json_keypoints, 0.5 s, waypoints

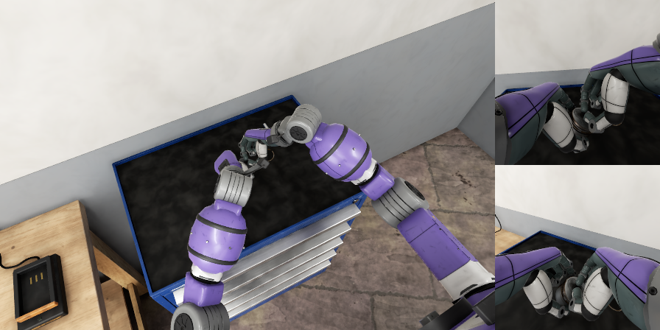R 677 21 113, -14 45 -88, 98 16 -8, 0, tips 18 34 107, 19 55 108, 6 43 74, -10 40 66. L 674 35 98, 15 -48 -87, -97 -24 -4, 28, tips 14 -17 124, 14 -75 125, 6 -45 63, -10 -43 55. Camera 209 214 840, 52 -22 -82, -44 -90 -4
{"right": {"points": [694.6, -32.7, 218.6, 667.6, 19.7, 113.6, 687.2, 22.8, 112.0], "thumb": [17.6, 34.2, 106.9], "index": [18.8, 55.0, 108.3], "middle": [6.0, 43.3, 74.3], "ring": [-9.9, 39.9, 66.0]}, "left": {"points": [655.3, 92.2, 201.8, 650.2, 29.2, 97.0, 696.9, 40.6, 98.9], "thumb": [13.6, -16.6, 124.2], "index": [14.3, -74.7, 125.0], "middle": [6.2, -44.6, 62.7], "ring": [-10.1, -43.5, 55.3]}}

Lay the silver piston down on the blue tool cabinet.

{"right": {"points": [698.6, -42.7, 230.0, 662.7, 8.7, 125.8, 700.8, 14.6, 122.7], "thumb": [16.8, 21.1, 107.7], "index": [16.8, 72.8, 108.0], "middle": [5.9, 43.7, 74.8], "ring": [-9.9, 39.9, 66.1]}, "left": {"points": [655.2, 92.2, 202.0, 657.6, 31.1, 97.5, 689.4, 38.8, 98.8], "thumb": [15.8, -37.7, 120.1], "index": [17.1, -54.0, 120.2], "middle": [6.3, -44.6, 62.6], "ring": [-10.1, -42.6, 56.2]}}
